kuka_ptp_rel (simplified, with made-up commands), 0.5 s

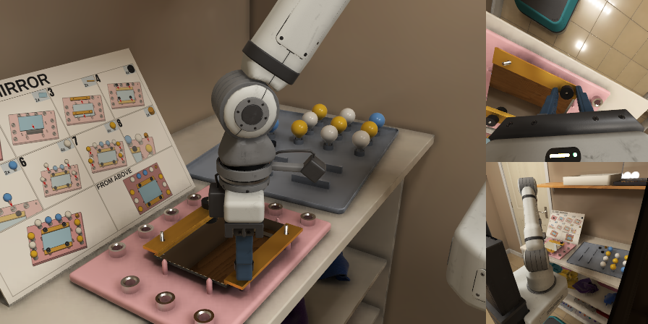R joints -48 34 112 0 34 -167, 391 366 63, 0 0 -100, -57 82 0, 34. Torso joints 510. Base. Camera 59 841 475, 52 -74 -41, -82 -58 0

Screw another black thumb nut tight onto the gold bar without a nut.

PTP_REL {A1 -0.04, A2 -0.08, A3 0.02, A4 -0.06, A5 0.09, A6 -0.27}
GRIP(1.2)
